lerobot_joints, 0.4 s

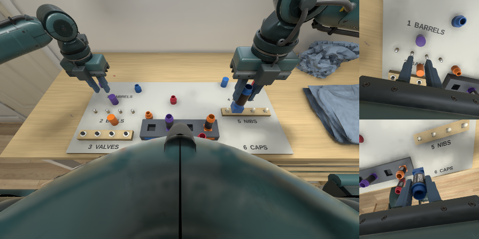R joints 102 50 -89 125 -77 94 -103, 352 -170 207, 0 0 -100, -3 -100 0, 27. L joints 83 58 -83 103 87 -92 46, 459 281 125, 1 0 -100, 1 -100 0, 26. Torso joints 367. Base. Head 0 57. Camera 99 0 481, 54 0 -84, 0 -100 0
{"right_j1.pos": 102.4, "right_j2.pos": 50.0, "right_j3.pos": -88.6, "right_j4.pos": 125.1, "right_j5.pos": -77.2, "right_j6.pos": 94.5, "right_j7.pos": -102.8, "right_grip.pos": 25, "left_j1.pos": 83.4, "left_j2.pos": 57.7, "left_j3.pos": -83.0, "left_j4.pos": 103.2, "left_j5.pos": 86.7, "left_j6.pos": -91.6, "left_j7.pos": 45.8, "left_grip.pos": 24, "t1.pos": 366.5, "forward.pos": 0.0, "left.pos": 0.0, "turn_left.pos": 0.0, "pan.pos": 0.1, "tilt.pos": 57.2}

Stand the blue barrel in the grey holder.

{"right_j1.pos": 103.2, "right_j2.pos": 30.2, "right_j3.pos": -87.4, "right_j4.pos": 117.6, "right_j5.pos": -75.6, "right_j6.pos": 93.0, "right_j7.pos": -90.9, "right_grip.pos": 0, "left_j1.pos": 83.4, "left_j2.pos": 57.7, "left_j3.pos": -83.0, "left_j4.pos": 103.2, "left_j5.pos": 86.7, "left_j6.pos": -91.5, "left_j7.pos": 45.7, "left_grip.pos": 24, "t1.pos": 366.5, "forward.pos": -0.2, "left.pos": 0.0, "turn_left.pos": 0.0, "pan.pos": 0.2, "tilt.pos": 57.2}
